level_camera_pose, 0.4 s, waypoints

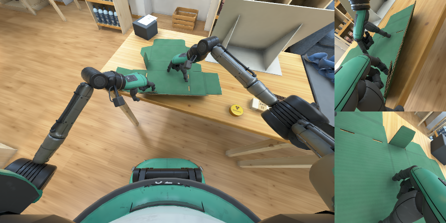R 53 446 441, 0 100 0, -80 0 59, 71, tips 15 -12 123, 15 105 124, 6 44 75, -10 41 65, -21 39 60. L -101 430 304, 12 99 9, -81 15 -57, 46, tips 15 -5 121, 15 -89 123, 6 -44 75, -10 -40 66, -21 -39 59. Base. Head 0 50. Camera 458, 0 89 45, 100 0 0
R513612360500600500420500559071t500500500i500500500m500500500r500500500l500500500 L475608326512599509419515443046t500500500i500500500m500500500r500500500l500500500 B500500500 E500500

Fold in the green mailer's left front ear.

R514617359500600499418501558057t496514503i504486504l501500499 L468600334513599507411515456046t500499499i501501499l500501499 E501500
